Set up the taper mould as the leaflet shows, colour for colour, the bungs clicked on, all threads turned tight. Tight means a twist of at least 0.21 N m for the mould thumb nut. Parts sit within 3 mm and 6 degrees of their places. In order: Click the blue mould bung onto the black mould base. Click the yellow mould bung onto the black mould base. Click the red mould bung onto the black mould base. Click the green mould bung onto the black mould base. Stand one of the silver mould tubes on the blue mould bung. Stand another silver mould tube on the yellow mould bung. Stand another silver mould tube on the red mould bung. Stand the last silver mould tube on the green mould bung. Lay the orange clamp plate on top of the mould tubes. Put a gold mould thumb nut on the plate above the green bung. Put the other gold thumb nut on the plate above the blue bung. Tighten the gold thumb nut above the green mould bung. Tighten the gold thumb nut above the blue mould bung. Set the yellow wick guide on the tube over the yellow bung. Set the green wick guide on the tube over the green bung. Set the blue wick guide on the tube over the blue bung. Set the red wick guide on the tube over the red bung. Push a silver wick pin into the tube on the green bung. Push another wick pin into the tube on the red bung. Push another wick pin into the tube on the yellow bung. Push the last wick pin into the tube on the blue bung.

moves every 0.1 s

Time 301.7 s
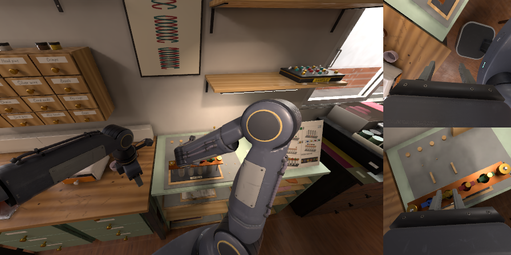C539 R499646358510583554598502478026e541540302 L444626320500600500560500420060e414545252

R502477502
R509475513500498500500
R518480526500497500500
R527486540501496500500
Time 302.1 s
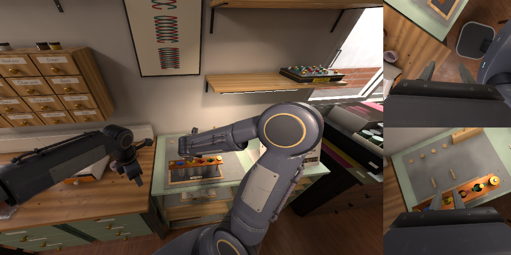C539 R503637364509583554598502480026e548539297 L444626320500600500560500420060e414545252

R532492549501494500504
R535496552501492500500
R534499552501491500500
R534502553501491500500
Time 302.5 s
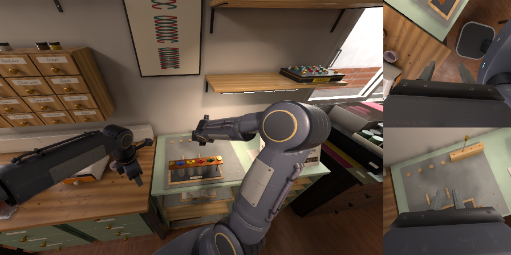C539 R518635387503583556600503491029e550540300 L444626320500600500560500420060e414545252

R534505552502491500500
R534506553502491500500
R531507551501492500500
R530509551501493500500e520527536
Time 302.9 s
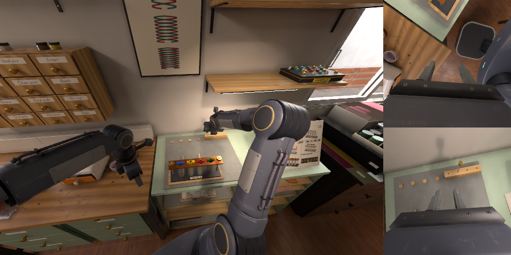C539 R531637407496582557600503502030e553547313 L444626320500600500560500420060e414545251

R527510547501494500500
R523511539501495500500
R515510530501496500500
R507510520
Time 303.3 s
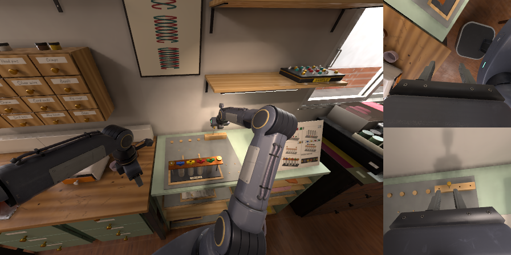C539 R543643428491582557599503511030e560559325 L444626320500600500560500420060e414545251

R501509511
R499505504
hold
hold
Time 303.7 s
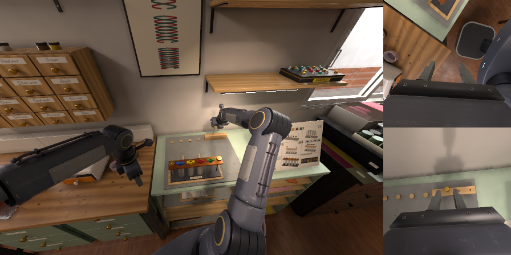C539 R543646431491582557599503512030e561563328 L444626320500600500560500420060e414545251

R499498499
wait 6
R499498498
hold
hold
hold
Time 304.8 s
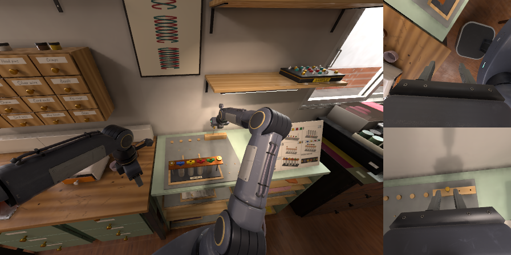C539 R543646431491582557599503512030e561562328 L444626320500600500560500420060e414545251

R499506503
R498513507500502500500
R498514509
R498510507501501500479
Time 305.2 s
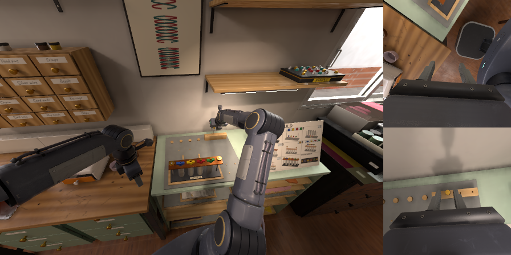C539 R542650434492582557599503510030e559566332 L444626320500600500560500420060e414545251

R500505502
R500501499500500500500
R500499499
hold
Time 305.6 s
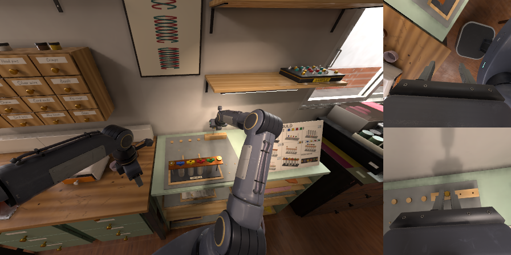C539 R543652435492582557599503510013e559567333 L444626320500600500560500420060e414545251

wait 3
R499499498500500500496
hold
hold
R500486499
R500474498
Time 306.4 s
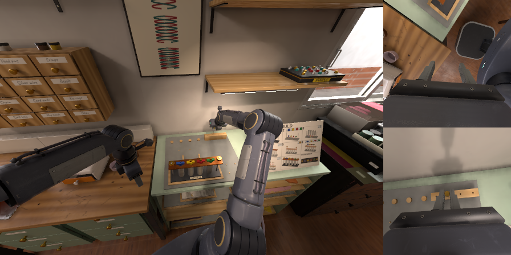C539 R542650435492582557599503510012e559566332 L444626320500600500560500420060e414545251

R500465498
R499464495
R491465485
R481468472
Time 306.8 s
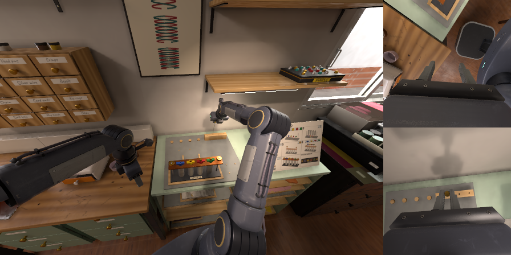C539 R542637434492582557599503510012e558559326 L444626320500600500560500420060e414545251

R473471460
R467473452500499499500
R463477448499499499500
R462480448
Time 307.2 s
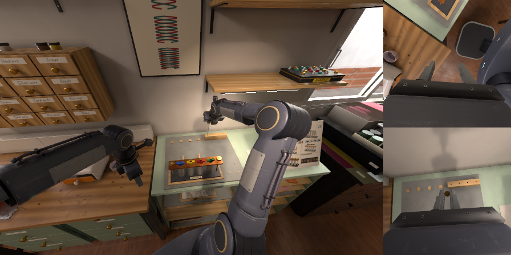C539 R527624413492582557599502511012e555546310 L444626320500600500560500420060e414545251

R462483448
R462484447499499499500
R462485446
R461487446
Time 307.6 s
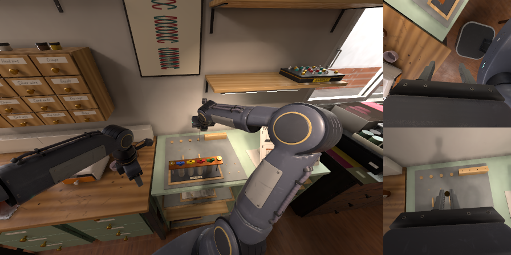C539 R511617391492582557599501511012e555540296 L444626320500600500560500420060e414545252

R460488446499499499500
R461490448
R464492450
R468495456
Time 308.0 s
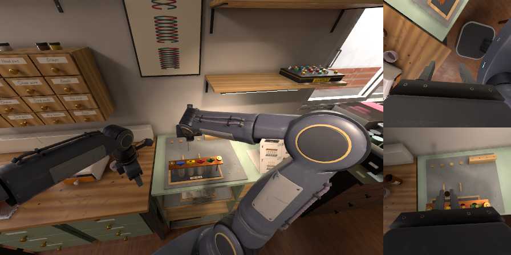C539 R494613368493582556599500512012e556539289 L444626320500600500560500420060e414545252

R474499465
R480503472
R489507484
R495510493
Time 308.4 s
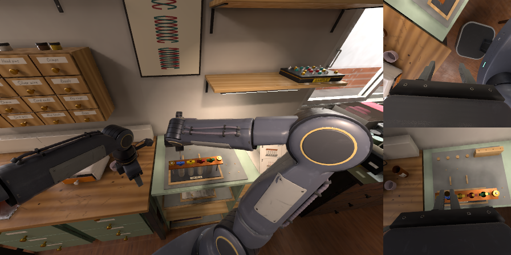C539 R486614357493583556599500512012e555539290 L444626320500600500560500420060e414545252

R499507498
hold
hold
hold
R500499499
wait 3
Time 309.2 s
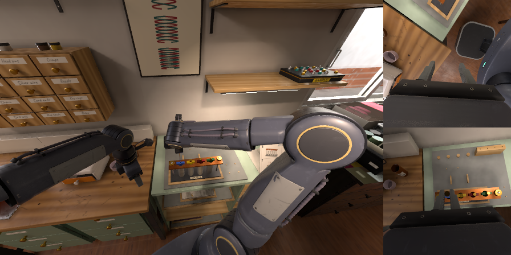C539 R485616356493583556599501512012e555539291 L444626320500600500560500420060e414545252

hold
R501500499
hold
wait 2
R500505499500500499500
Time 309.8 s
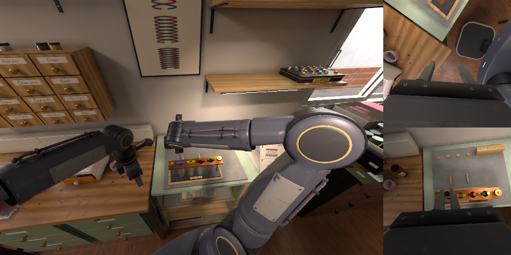C539 R485616356493583556599501512012e555539290 L444626320500600500560500420060e414545252

R500510499
R500512499
R500513499
R500520499
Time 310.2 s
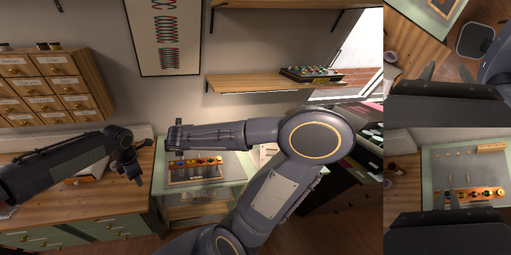C539 R485621356494583556599500512012e553539293 L444626320500600500560500420060e414545252

R500528499
R501534499e489504520
R501536499
R501534498
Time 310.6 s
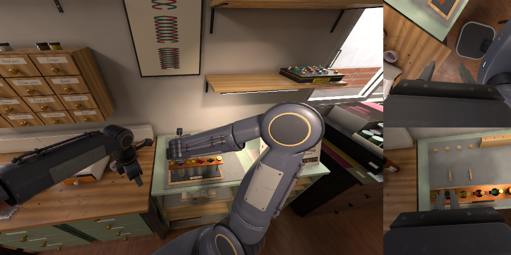C539 R486636357494583556599500512012e548540301 L444626320500600500560500420060e414545252

R500529498
R500520498
R500513499
R500507499499500500500
